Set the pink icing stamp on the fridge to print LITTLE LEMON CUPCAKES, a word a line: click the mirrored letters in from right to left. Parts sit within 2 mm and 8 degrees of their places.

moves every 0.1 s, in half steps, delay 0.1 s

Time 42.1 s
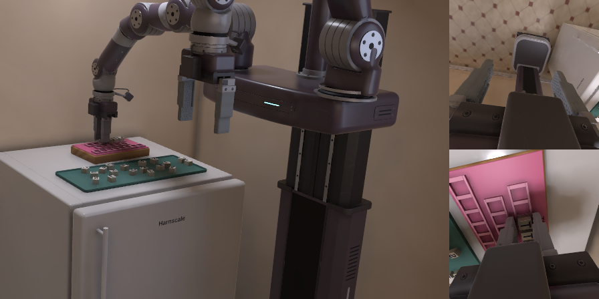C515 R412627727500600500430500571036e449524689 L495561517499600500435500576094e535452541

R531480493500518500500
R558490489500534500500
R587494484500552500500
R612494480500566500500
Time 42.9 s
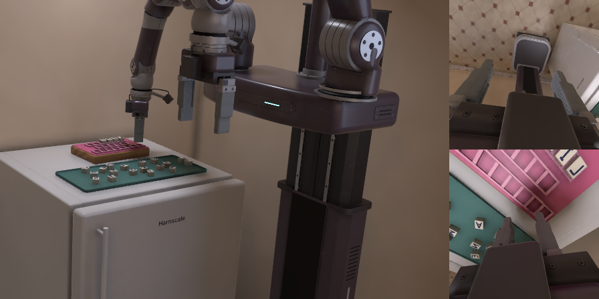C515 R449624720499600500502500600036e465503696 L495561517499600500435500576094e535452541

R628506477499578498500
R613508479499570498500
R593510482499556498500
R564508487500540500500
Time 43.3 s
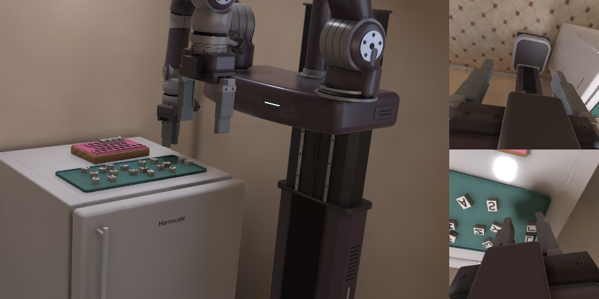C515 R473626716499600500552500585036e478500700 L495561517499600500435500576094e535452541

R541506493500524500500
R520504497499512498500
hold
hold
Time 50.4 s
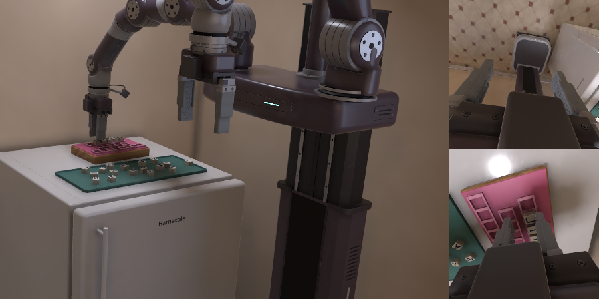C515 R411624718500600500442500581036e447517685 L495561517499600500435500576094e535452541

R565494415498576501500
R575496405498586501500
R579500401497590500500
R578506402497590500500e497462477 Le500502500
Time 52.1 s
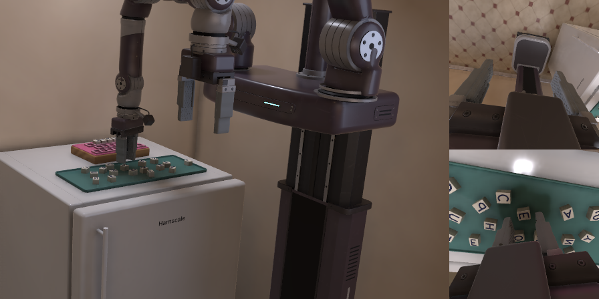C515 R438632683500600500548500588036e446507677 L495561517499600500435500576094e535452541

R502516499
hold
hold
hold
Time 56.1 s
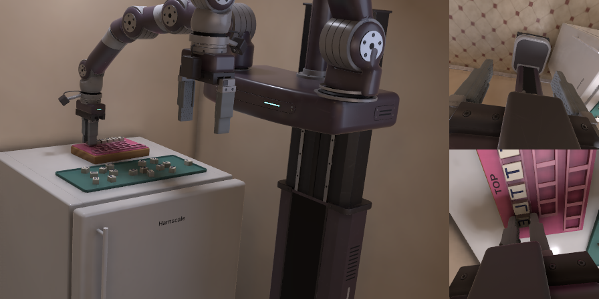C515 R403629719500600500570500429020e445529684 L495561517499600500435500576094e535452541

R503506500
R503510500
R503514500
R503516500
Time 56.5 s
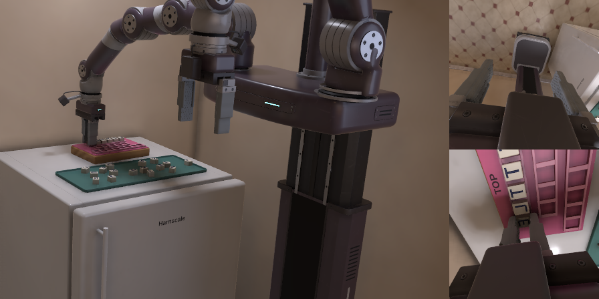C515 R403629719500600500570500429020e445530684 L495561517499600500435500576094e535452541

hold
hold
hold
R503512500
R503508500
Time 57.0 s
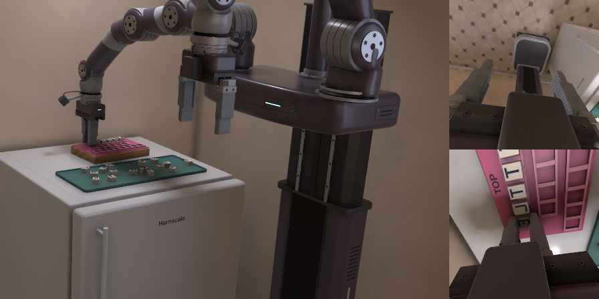C515 R403629719500600500570500429020e445530684 L495561517499600500435500576094e535452541

R503504500
R503502500500500500510
R503502500500500500508
hold
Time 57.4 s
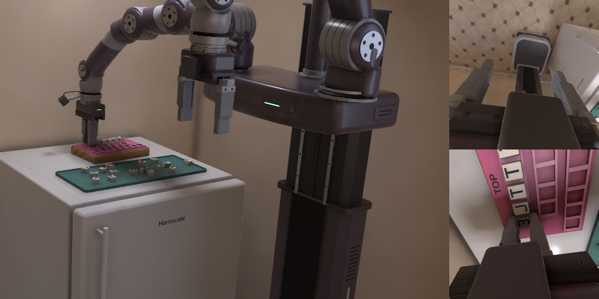C515 R403630719501600500570499429028e445530684 L494561517499600500435500576094e535452541

hold
R503492498
R503478498
R504466499501500502508
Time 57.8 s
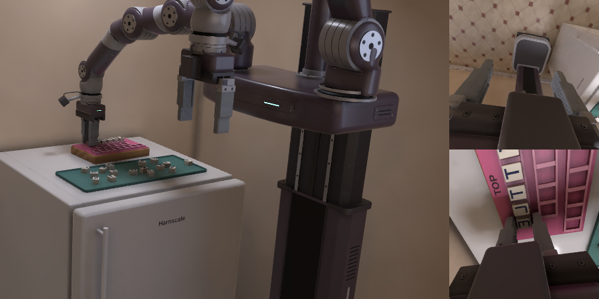C515 R404628719500600500570500429028e445528684 L495561517499600500435500576094e535452541

R516470498
R532482495
R561490493499498498500
R589492490
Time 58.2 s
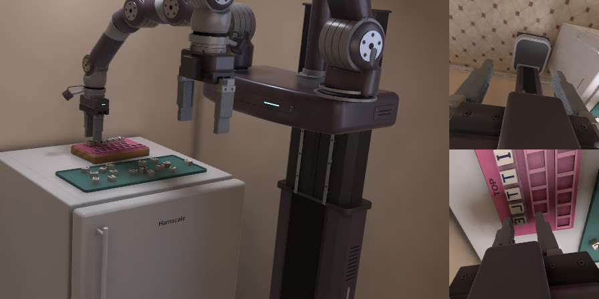C515 R410624718500600500571500429036e447518685 L494561517499600500435500576094e535452541

R612494487500498500500e536430525 Le500502500
R626496484500498500500
R634498482
R636498484499498498500
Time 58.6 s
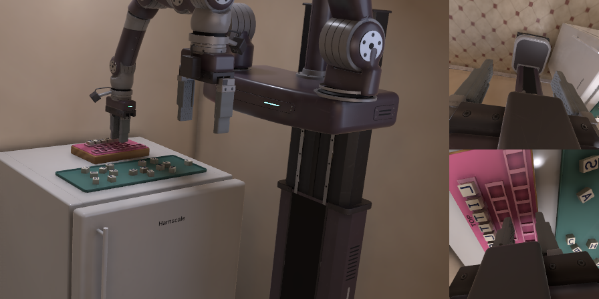C515 R434624715499600500571501430036e456504691 L495561517499600500435500576094e535452541

R636498484
R633500484499496498500
R633504484
R630506483
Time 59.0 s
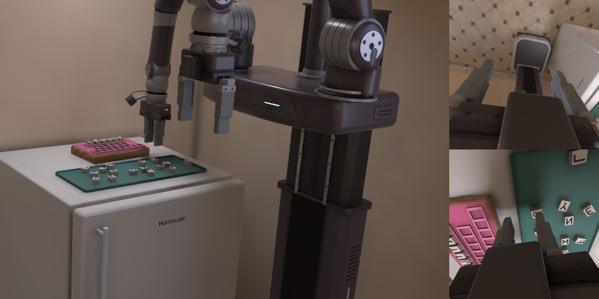C515 R461624712499600500573500432036e470499697 L495561517499600500435500576094e535452541

R616508485500498497500
R595510488e562504533 Le500502500
R567510490e544506529 Le500502500
R540506496e529506518
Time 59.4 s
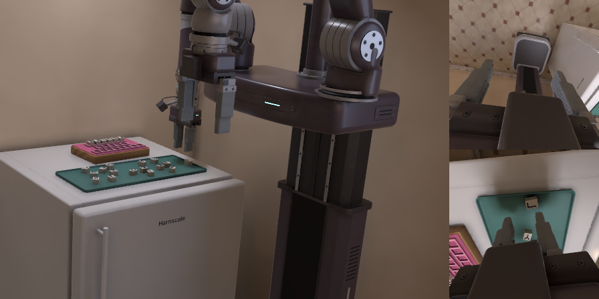C515 R481626709500600500574500432036e483499703 L495561517499600500435500576094e535452541

R518502501
hold
R502500496500500500500
hold
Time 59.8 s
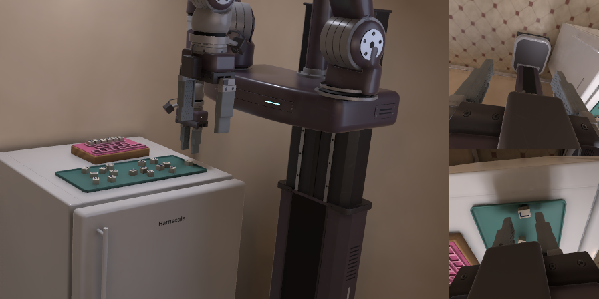C515 R483626709500600500574500432036e485499704 L495561517499600500435500576094e535452541

hold
R502512499
R502528499
R502536499
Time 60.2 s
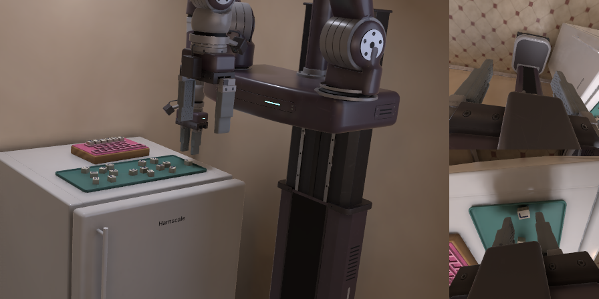C515 R484629709500600500574500432036e485502705 L495561517499600500435500576094e535452541

R500536500
R499528498
R500516497
hold
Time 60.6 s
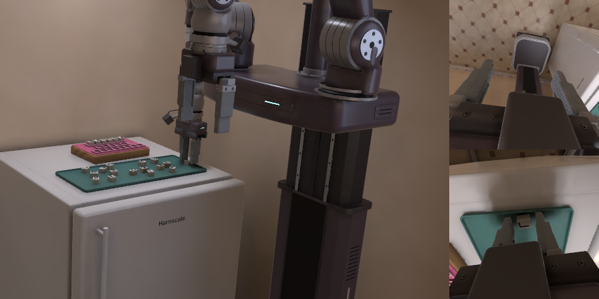C515 R483636709500600500574500432036e484508706 L495561517499600500435500576094e535452541

R502500499
hold
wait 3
R502498499500498500464
hold
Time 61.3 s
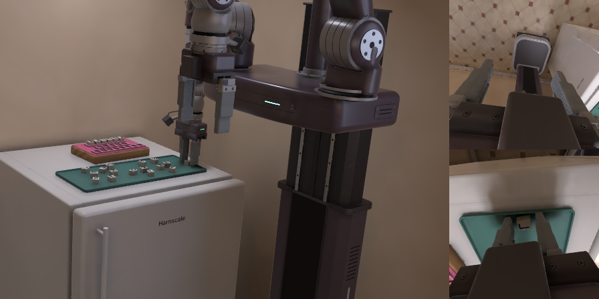C515 R483636709500600500574500432030e484508706 L495561517499600500435500576094e535452541

hold
hold
R500486497
R500466497
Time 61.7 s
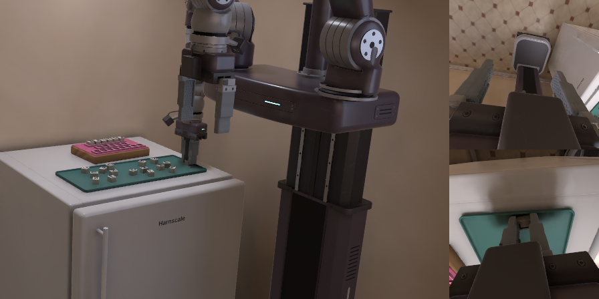C515 R483634709500600500574500433020e484508706 L495561517499600500435500576094e535452541

R497452500500496500500
R491450502500484500500
R478458507500464500500
R464468513500440500500
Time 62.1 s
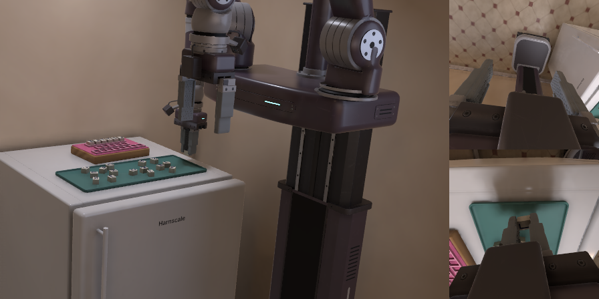C515 R480625710500600500585500447020e483499703 L495561517499600500435500576094e535452541

R451480519500420500500e469488481 Le500498500
R442490523500404500500e462498484
R436496523500394500500e460508488
R435498524500392500500e461510490
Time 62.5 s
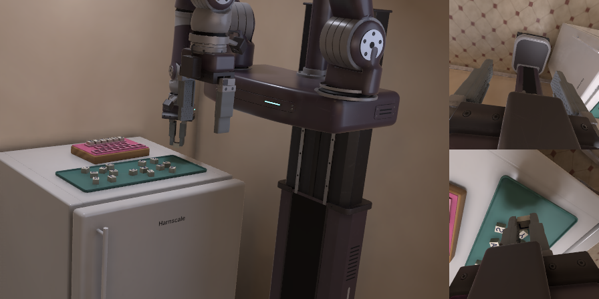C515 R470623715500600500600500505020e476498700 L495561517499600500435500576094e535452541

R435496524500392500500
R436496526500392500500
R434498527501392502500
R435500524500392500500
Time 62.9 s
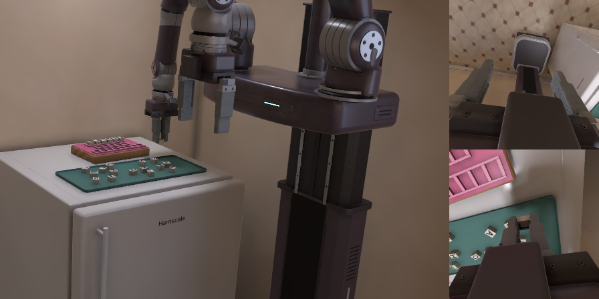C515 R454623721500600500560500580020e468501698 L495561517499600500435500576094e535452541

R435498524501392502500
R436496526501390502500
R436498526501390502500
R436500526502392499500
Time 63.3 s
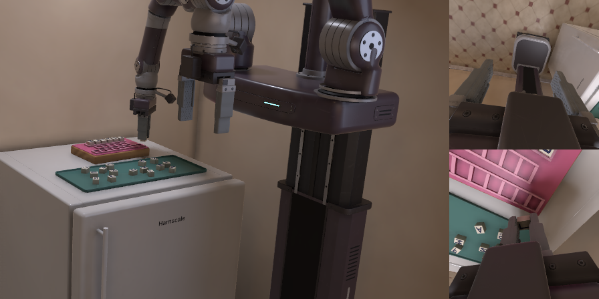C515 R442623726500600499495501600020e462506696 L495561517499600500435500576094e535452541

R440502525503400500500
R449502520501414502500
R463502514501434502500
R476502509500458500500
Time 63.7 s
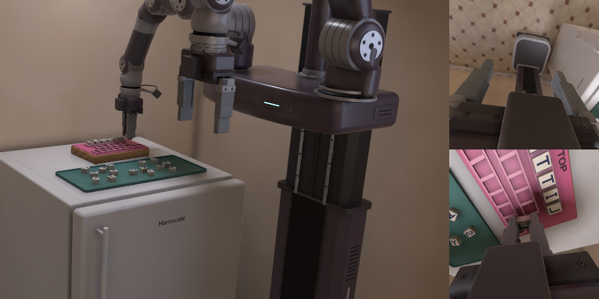C515 R431624730500600500438500578020e458512695 L495561517499600500435500576094e535452541

R490500503500476500500
hold
hold
hold
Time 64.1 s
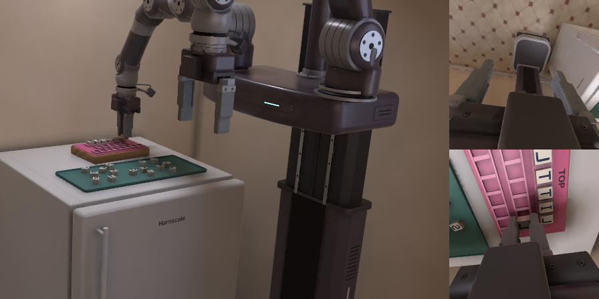C515 R429624731500600500430500571020e457514695 L495561517499600500435500576094e535452541

R502506499
R502514499
R500518497
R500514500
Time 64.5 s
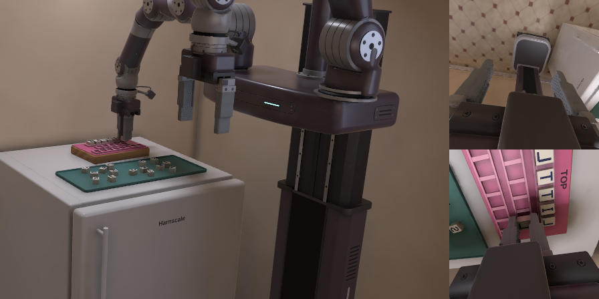C515 R429627731500600499430501571020e457516695 L495561517499600500435500576094e535452541

R502510499
R503508498
R502504499
R502504499
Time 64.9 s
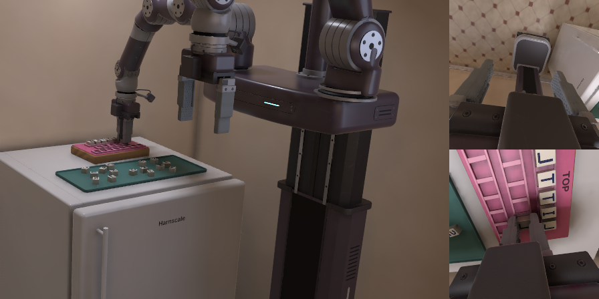C515 R429629731500600500430500571020e457518695 L495561517499600500435500576094e535452541

hold
hold
R503500500
hold
hold
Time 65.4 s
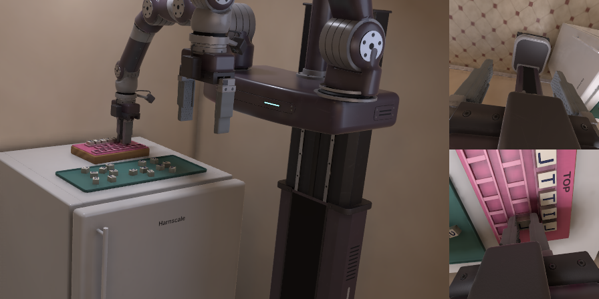C515 R429629731500600499430500571020e457519695 L495561517499600500435500576094e535452541

R502504499
R502510499
R502514499
R503516500
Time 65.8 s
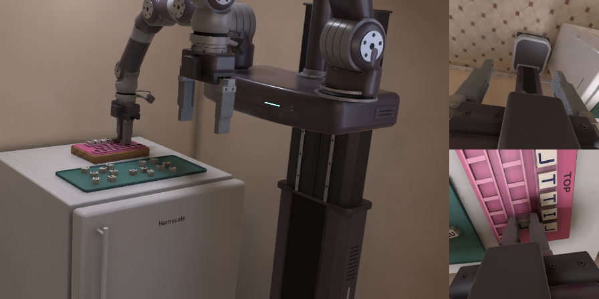C515 R429629731500600500430500571020e457520695 L495561517499600500435500576094e535452541

hold
hold
hold
R503512500
R503508500
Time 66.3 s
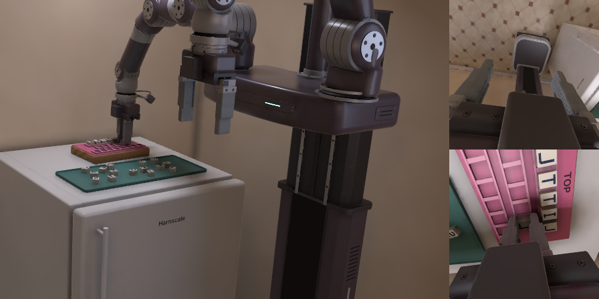C515 R429629731500600499430500571020e457520695 L495561517499600500435500576094e535452541

R503504500
R503502500503500500510
R503502500503500500508
hold
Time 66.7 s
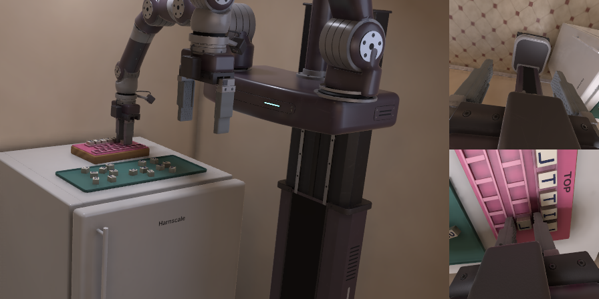C515 R429630731500600500430500571030e457519695 L494561517499600500435500576094e535453541

R502496499
R502494499
R502480499
R503466498500500500508
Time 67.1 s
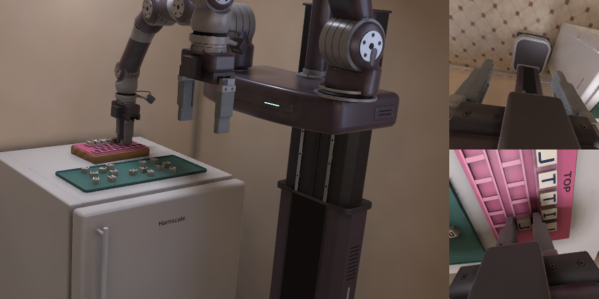C515 R429629731500600500430500571028e457518695 L495561517499600500435500576094e535452541

R511468491500504500500
R522480480498512501500
R540490460498524501500
R558494444500536500500
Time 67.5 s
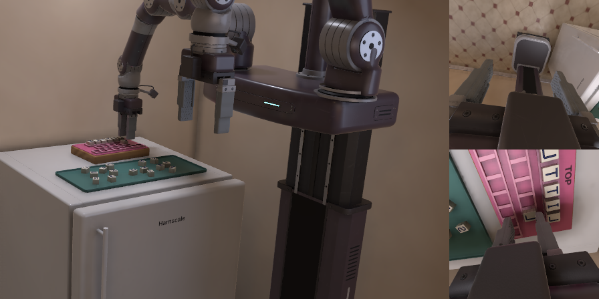C515 R435624725499600500439499579036e458510695 L495561517499600500435500576094e535452541

R575496427500546500500
R585498417499552498500
R588498412497554500500
R589500413498554501500
